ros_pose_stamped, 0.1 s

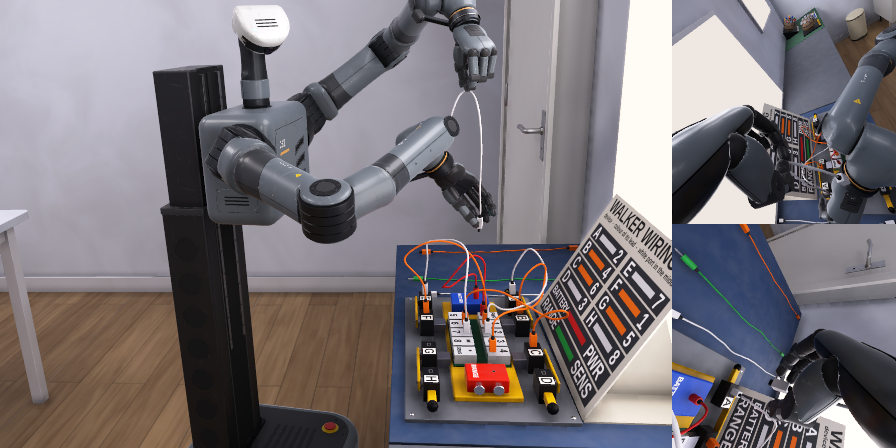R 549 -17 206, 57 -29 -77, 24 95 -17, 31, tips 17 23 124, 26 70 124, 6 71 124, -15 70 121. L 530 -18 483, 0 0 -100, -53 85 0, 0, tips 18 -39 108, 24 -50 109, 6 -45 63, -14 -43 56. Base. Camera 609 -1358 623, -26 92 -30, 97 26 -5
right_pose: {position: {x: 0.5492, y: -0.0166, z: 0.2058}, orientation: {x: 0.089, y: 0.936, z: -0.123, w: 0.317}}
right_gripper: {position: 0.0309}
right_thumb: {thumb_x: 0.0167, thumb_y: 0.0230, thumb_z: 0.1240}
right_index: {index_x: 0.0256, index_y: 0.0701, index_z: 0.1244}
right_middle: {middle_x: 0.0056, middle_y: 0.0708, middle_z: 0.1244}
right_ring: {ring_x: -0.0147, ring_y: 0.0703, ring_z: 0.1211}
left_pose: {position: {x: 0.5299, y: -0.0183, z: 0.4827}, orientation: {x: 0.274, y: -0.962, z: 0.001, w: 0.001}}
left_gripper: {position: 0.0000}
left_thumb: {thumb_x: 0.0178, thumb_y: -0.0386, thumb_z: 0.1081}
left_index: {index_x: 0.0242, index_y: -0.0502, index_z: 0.1093}
left_middle: {middle_x: 0.0056, middle_y: -0.0448, middle_z: 0.0634}
left_ring: {ring_x: -0.0136, ring_y: -0.0429, ring_z: 0.0562}
base: {forward: 0.0000, left: 0.0000, turn_left: 0.000}

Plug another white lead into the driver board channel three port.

right_pose: {position: {x: 0.5505, y: -0.0163, z: 0.2067}, orientation: {x: 0.084, y: 0.935, z: -0.119, w: 0.322}}
right_gripper: {position: 0.0208}
right_thumb: {thumb_x: 0.0167, thumb_y: 0.0293, thumb_z: 0.1234}
right_index: {index_x: 0.0256, index_y: 0.0661, index_z: 0.1244}
right_middle: {middle_x: 0.0056, middle_y: 0.0658, middle_z: 0.1244}
right_ring: {ring_x: -0.0147, ring_y: 0.0651, ring_z: 0.1211}
left_pose: {position: {x: 0.5296, y: -0.0182, z: 0.4829}, orientation: {x: 0.274, y: -0.962, z: 0.001, w: 0.001}}
left_gripper: {position: 0.0003}
left_thumb: {thumb_x: 0.0189, thumb_y: -0.0496, thumb_z: 0.1022}
left_index: {index_x: 0.0232, index_y: -0.0395, index_z: 0.1019}
left_middle: {middle_x: 0.0056, middle_y: -0.0443, middle_z: 0.0637}
left_ring: {ring_x: -0.0134, ring_y: -0.0423, ring_z: 0.0567}
base: {forward: 0.0000, left: -0.0001, turn_left: 0.000}
